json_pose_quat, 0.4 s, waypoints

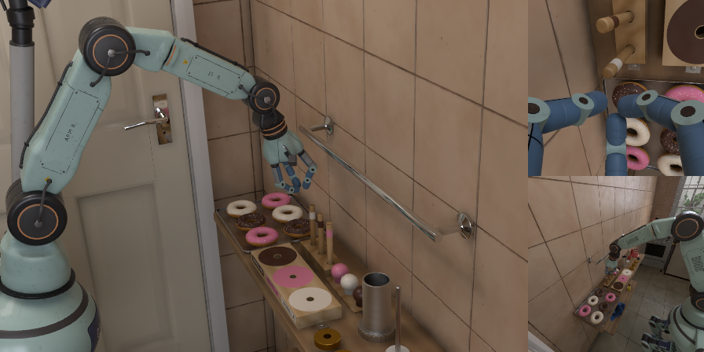R 543 91 182, 32 5 -95, -86 44 -26, 9, tips 0 -17 143, 9 5 141, -9 5 141. Base. Camera 233 -1442 903, 14 90 -40, 98 -18 -7
{"arm": {"position": [0.543, 0.091, 0.182], "rotation": [0.148, -0.525, 0.835, -0.065], "gripper": 0.009, "thumb": [0.000, -0.017, 0.143], "index": [0.009, 0.005, 0.141], "middle": [-0.009, 0.005, 0.141]}, "base": [0.000, 0.000, 0.000]}

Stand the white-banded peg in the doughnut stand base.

{"arm": {"position": [0.551, 0.089, 0.168], "rotation": [0.149, -0.526, 0.835, -0.066], "gripper": 0.031, "thumb": [0.000, -0.024, 0.147], "index": [0.020, 0.012, 0.147], "middle": [-0.020, 0.012, 0.147]}}
